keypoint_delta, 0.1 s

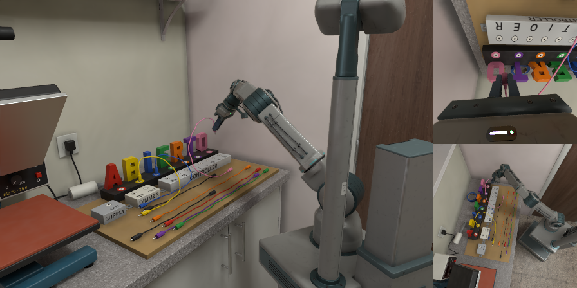R -9 376 1535, -48 83 28, -49 0 -87, 12. Base. Camera 568, -1 29 96, 100 2 0

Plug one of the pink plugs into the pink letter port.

R489532541473486493486486513 B500500500
